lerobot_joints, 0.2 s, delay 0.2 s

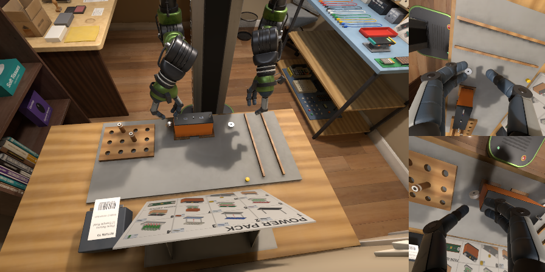R joints -6 -4 119 -38 -99 -119, 446 -252 147, 0 0 -100, -38 92 0, 27, tips 0 -23 146, 12 21 146, -12 21 147. L joints -27 -6 122 -22 -82 -148, 442 84 150, 1 0 -100, 99 16 1, 33, tips 0 25 145, 12 -25 147, -12 -24 147. Torso joints 693. Base. Camera 905 -189 688, -54 9 -84, 12 99 3
{"right_j1.pos": -5.6, "right_j2.pos": -3.7, "right_j3.pos": 119.0, "right_j4.pos": -38.4, "right_j5.pos": -99.3, "right_j6.pos": -118.8, "right_grip.pos": 21, "right_thumb_x.pos": 0.0, "right_thumb_y.pos": -23.1, "right_thumb_z.pos": 145.6, "right_index_x.pos": 11.5, "right_index_y.pos": 20.6, "right_index_z.pos": 146.5, "right_middle_x.pos": -11.5, "right_middle_y.pos": 21.1, "right_middle_z.pos": 146.7, "left_j1.pos": -26.9, "left_j2.pos": -5.8, "left_j3.pos": 121.6, "left_j4.pos": -22.4, "left_j5.pos": -81.8, "left_j6.pos": -147.7, "left_grip.pos": 26, "left_thumb_x.pos": 0.0, "left_thumb_y.pos": 25.2, "left_thumb_z.pos": 145.2, "left_index_x.pos": 11.5, "left_index_y.pos": -24.6, "left_index_z.pos": 146.9, "left_middle_x.pos": -11.5, "left_middle_y.pos": -24.5, "left_middle_z.pos": 146.7, "t1.pos": 693.3, "forward.pos": 0.0, "left.pos": 0.0, "turn_left.pos": 0.0}

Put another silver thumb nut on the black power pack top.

{"right_j1.pos": 14.0, "right_j2.pos": -2.6, "right_j3.pos": 119.4, "right_j4.pos": -27.3, "right_j5.pos": -86.6, "right_j6.pos": -140.6, "right_grip.pos": 24, "right_thumb_x.pos": 0.0, "right_thumb_y.pos": -24.3, "right_thumb_z.pos": 145.5, "right_index_x.pos": 11.5, "right_index_y.pos": 21.8, "right_index_z.pos": 146.5, "right_middle_x.pos": -11.5, "right_middle_y.pos": 22.2, "right_middle_z.pos": 146.6, "left_j1.pos": -37.4, "left_j2.pos": -4.1, "left_j3.pos": 108.8, "left_j4.pos": -28.4, "left_j5.pos": -76.3, "left_j6.pos": -133.1, "left_grip.pos": 26, "left_thumb_x.pos": 0.0, "left_thumb_y.pos": 25.4, "left_thumb_z.pos": 145.3, "left_index_x.pos": 11.5, "left_index_y.pos": -24.9, "left_index_z.pos": 147.0, "left_middle_x.pos": -11.5, "left_middle_y.pos": -24.8, "left_middle_z.pos": 146.8, "t1.pos": 693.3, "forward.pos": 0.0, "left.pos": -0.1, "turn_left.pos": 0.0}
